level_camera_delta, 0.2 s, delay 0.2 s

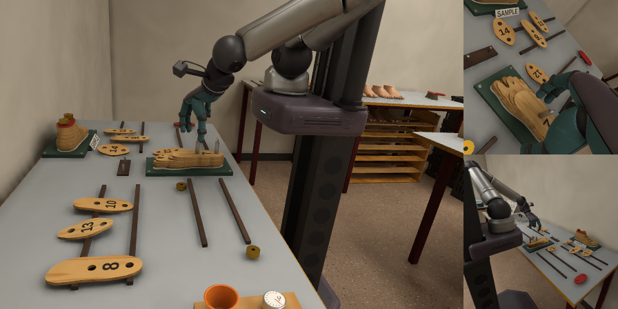R -76 249 793, -1 100 0, -54 0 84, 68, tips 15 6 124, 24 88 125, 6 88 125, -10 40 66, -21 39 60. Base. Camera 378, 3 35 93, 100 -10 0

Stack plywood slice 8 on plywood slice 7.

R477498399500418499501i500500500m500500500r500500500l500500501
